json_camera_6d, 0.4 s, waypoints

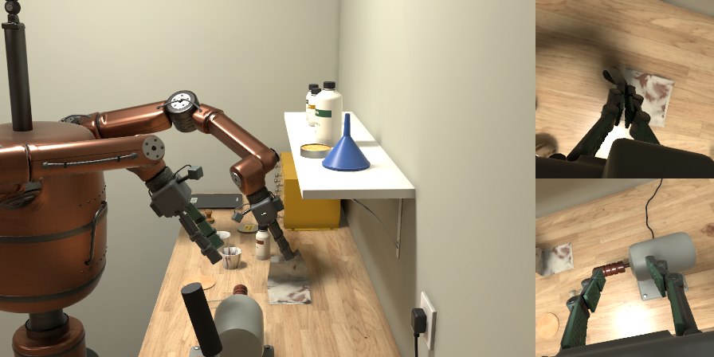R -121 153 1375, 58 78 24, 2 29 -96, 71. L 57 214 1770, 44 86 25, 0 28 -96, 3. Camera 811, -1 -96 -28
{"right": {"position": [-0.121, 0.153, 1.375], "rotation": [0.815, -0.559, -0.152, 0.018, 0.287, -0.958], "gripper": 0.071}, "left": {"position": [0.057, 0.214, 1.770], "rotation": [0.900, -0.417, -0.127, -0.003, 0.285, -0.959], "gripper": 0.003}}

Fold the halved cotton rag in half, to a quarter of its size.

{"right": {"position": [-0.121, 0.154, 1.375], "rotation": [0.815, -0.559, -0.152, 0.018, 0.288, -0.958], "gripper": 0.071}, "left": {"position": [0.056, 0.263, 1.713], "rotation": [0.929, -0.354, -0.109, -0.002, 0.287, -0.958], "gripper": 0.005}}
